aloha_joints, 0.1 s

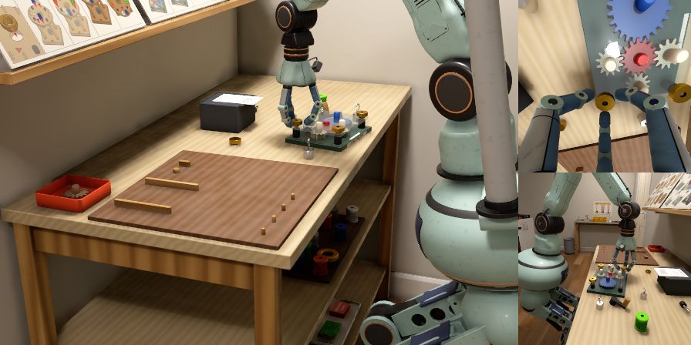R joints 28 16 112 8 42 -164, 371 -201 59, 0 0 -100, -66 75 0, 36, tips 0 -26 146, 23 13 147, -22 13 146. Torso joints 155. Base. Camera -100 1387 554, 32 -88 -36, -94 -33 -1
[0.481, 0.273, 1.962, 0.131, 0.737, -2.861, 0.26, 0.000, -0.026, 0.146, 0.023, 0.013, 0.147, -0.022, 0.013, 0.146, 0.155, 0.000, 0.000, 0.000]

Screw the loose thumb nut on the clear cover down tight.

[0.481, 0.273, 1.962, 0.131, 0.737, -2.852, 0.21, 0.000, -0.021, 0.146, 0.018, 0.010, 0.147, -0.019, 0.011, 0.147, 0.155, 0.000, 0.000, 0.000]
